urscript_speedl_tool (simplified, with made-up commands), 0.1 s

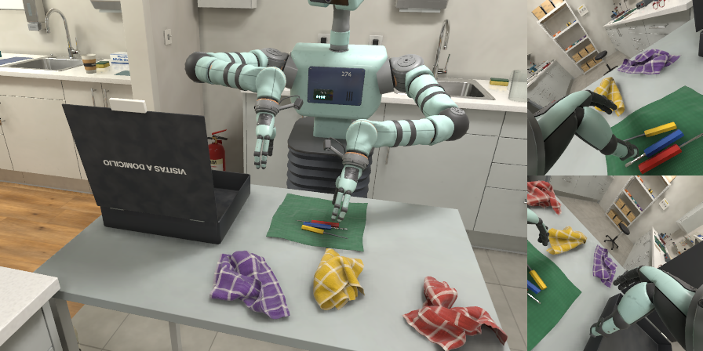R 10 407 959, 1 100 0, -26 0 -97, 72, tips 13 -3 105, 18 81 106, 3 82 105. L 189 515 889, -24 97 3, 13 0 99, 68, tips 13 -1 104, 18 -81 105, 4 -82 105. Base. Camera 598, 0 43 90, 100 -1 0

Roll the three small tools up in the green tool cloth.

right: speedl(in_tool([0.034, 0.051, 0.095, 0.00, 0.00, 0.00]), a=5)
right: rq_move(91)
right: set_thumb([0.001, 0.039, 0.000])
right: set_index([0.000, -0.037, -0.001])
right: set_middle([0.000, -0.042, 0.000])
left: speedl(in_tool([-0.048, -0.032, -0.013, -0.01, -0.16, 0.08]), a=5)
left: rq_move(109)
left: set_thumb([0.000, -0.044, -0.001])
left: set_index([0.000, 0.041, -0.001])
left: set_middle([0.000, 0.044, -0.003])
set_base([0.000, 0.000, 0.00])
